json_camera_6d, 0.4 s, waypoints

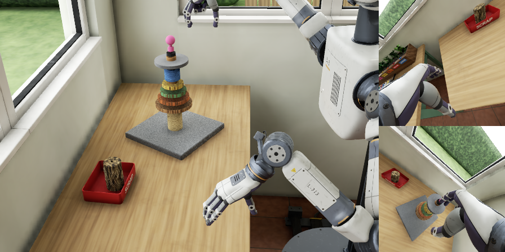R 44 -344 1542, 2 85 53, -99 -6 13, 70, tips 15 4 124, 23 89 126, 6 89 125, -10 41 64, -22 40 58. L 106 221 1176, 3 86 51, 99 -8 7, 96, tips 15 12 123, 21 -106 124, 4 -106 125, -13 -107 122, -28 -104 102. Base. Camera 958, -3 -86 -51
{"right": {"position": [0.044, -0.344, 1.542], "rotation": [-0.142, 0.532, -0.835, -0.990, -0.056, 0.133], "gripper": 0.070, "thumb": [0.015, 0.004, 0.124], "index": [0.023, 0.089, 0.126], "middle": [0.006, 0.089, 0.125], "ring": [-0.010, 0.041, 0.064], "little": [-0.022, 0.040, 0.058]}, "left": {"position": [0.106, 0.221, 1.176], "rotation": [-0.096, -0.508, 0.856, 0.995, -0.076, 0.067], "gripper": 0.096, "thumb": [0.015, 0.012, 0.123], "index": [0.021, -0.106, 0.124], "middle": [0.004, -0.106, 0.125], "ring": [-0.013, -0.107, 0.122], "little": [-0.028, -0.104, 0.102]}, "base": [0.000, 0.000, 0.000]}

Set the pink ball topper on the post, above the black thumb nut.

{"right": {"position": [0.066, -0.340, 1.532], "rotation": [-0.142, 0.531, -0.835, -0.989, -0.049, 0.137], "gripper": 0.070, "thumb": [0.015, 0.004, 0.124], "index": [0.024, 0.089, 0.126], "middle": [0.006, 0.089, 0.125], "ring": [-0.010, 0.040, 0.066], "little": [-0.021, 0.040, 0.059]}, "left": {"position": [0.105, 0.221, 1.176], "rotation": [-0.096, -0.508, 0.856, 0.995, -0.076, 0.067], "gripper": 0.096, "thumb": [0.015, 0.012, 0.123], "index": [0.021, -0.106, 0.124], "middle": [0.004, -0.106, 0.125], "ring": [-0.013, -0.107, 0.122], "little": [-0.028, -0.104, 0.102]}, "base": [0.000, 0.000, 0.000]}
